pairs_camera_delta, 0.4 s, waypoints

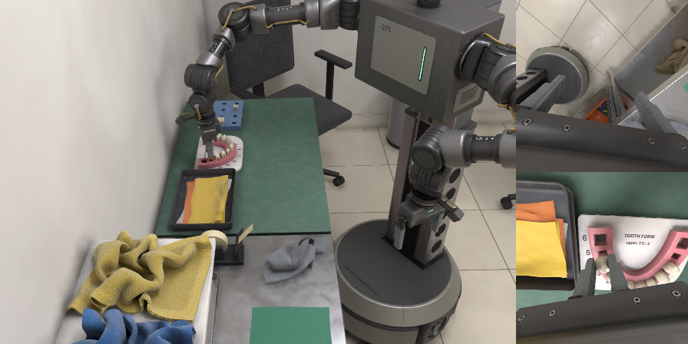R -167 -73 1732, 5 77 63, -26 -60 75, 20. L 405 161 1279, 5 77 63, -89 32 -33, 108. Base. Camera 1096, -5 -78 -63

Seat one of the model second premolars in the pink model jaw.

R: position x=+1 y=+1 z=+3 rotation rx=-0.2 ry=+0.4 rz=+0.2 grip=-20 | L: position x=+0 y=+0 z=+0 | base forward=+0 left=+0 turn_left=+0.0
